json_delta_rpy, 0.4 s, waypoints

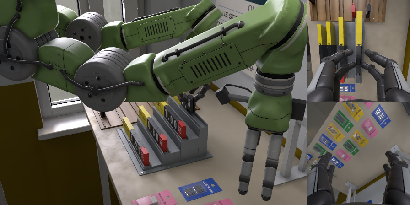R 337 -491 1051, 0 0 -100, 83 56 0, 126, tips 18 -74 147, 18 74 147, -18 74 147, -18 -74 147. L 477 -107 994, 5 26 -96, 97 -23 -1, 26, tips 19 21 146, 18 -21 147, -18 -15 145, -18 15 145. Base. Camera -81 -791 1429, 48 75 -46, 84 -55 -2

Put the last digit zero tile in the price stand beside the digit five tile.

{"right": {"position": {"x": -0.2, "y": 0.1, "z": 0.1}, "middle": {"middle_x": 0.0, "middle_y": -0.1, "middle_z": 0.0}}, "left": {"position": {"x": 19.1, "y": 43.3, "z": 43.4}, "rotation": {"roll": 0.4, "pitch": -0.1, "yaw": -0.1}, "grip": 0.23, "thumb": {"thumb_x": 0.0, "thumb_y": 1.2, "thumb_z": 0.0}, "index": {"index_x": 0.0, "index_y": -1.4, "index_z": 0.0}, "middle": {"middle_x": 0.0, "middle_y": -5.8, "middle_z": 1.0}, "ring": {"ring_x": 0.0, "ring_y": 6.8, "ring_z": 1.0}}, "base": {"forward": 0.2, "left": 0.0, "turn_left": 0.0}}
